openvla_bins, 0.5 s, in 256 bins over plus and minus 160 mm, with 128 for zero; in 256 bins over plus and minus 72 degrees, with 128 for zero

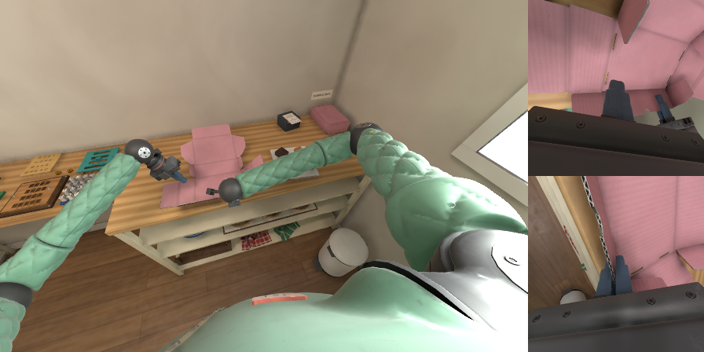R -141 89 817, -13 19 97, -20 -97 16, 3. L -361 18 788, 40 51 76, 88 -44 -18, 0. Base. Head -15 49. Camera 711, 0 -65 -76

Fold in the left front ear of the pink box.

128 128 128 128 128 128 0 133 196 80 128 128 128 1 128 128 128 128 128
